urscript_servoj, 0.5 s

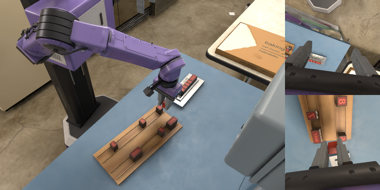R joints 133 16 36 92 -23 -71 -16, 532 -128 102, -1 -1 -100, -97 23 0, 23. L joints 154 55 71 127 0 -121 111, 298 169 310, 0 0 -100, 0 100 0, 94. Torso joints 652. Camera 698 -629 773, -30 57 -76, 88 47 0
servoj([2.3166, 0.2744, 0.6215, 1.5970, -0.3983, -1.2347, -0.2785]) # right
rq_move(193) # right
servoj([2.6812, 0.9647, 1.2447, 2.2162, -0.0011, -2.1137, 1.9313]) # left
rq_move(0) # left
set_torso([0.652])

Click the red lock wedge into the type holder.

servoj([2.1304, -0.0126, 0.7233, 1.3043, -0.3369, -1.2659, -0.2120]) # right
rq_move(255) # right
servoj([2.6791, 0.9637, 1.2456, 2.2178, -0.0040, -2.1095, 1.9308]) # left
set_torso([0.653])
